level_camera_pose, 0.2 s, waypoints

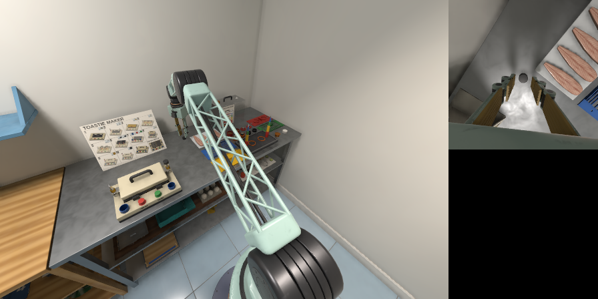R -336 689 1020, 0 100 -1, 90 -1 -43, 48. Base. Camera 743, 0 64 76, 100 0 0
R416672505500600499590499457048 B500500500

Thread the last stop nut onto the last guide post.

R416673505500600500590500457048
